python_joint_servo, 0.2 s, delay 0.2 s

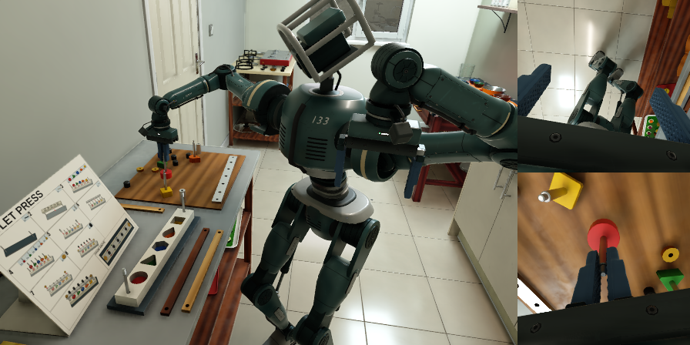R joints 68 108 -80 108 -86 77 -27, 273 -548 129, 1 1 -100, 45 -89 0, 9. L joints 157 66 -120 104 -57 115 -111, 336 351 424, 0 0 -100, 50 -86 0, 110. Torso joints 394. Base. Camera 874 621 740, -61 -64 -47, -74 68 3
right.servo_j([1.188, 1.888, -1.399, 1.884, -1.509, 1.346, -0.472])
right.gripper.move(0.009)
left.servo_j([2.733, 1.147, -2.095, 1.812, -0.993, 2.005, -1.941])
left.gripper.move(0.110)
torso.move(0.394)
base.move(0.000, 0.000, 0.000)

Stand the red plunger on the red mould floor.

right.servo_j([1.284, 1.784, -1.184, 1.905, -1.471, 1.646, -0.333])
right.gripper.move(0.000)
left.servo_j([2.732, 1.146, -2.096, 1.812, -0.994, 2.004, -1.942])
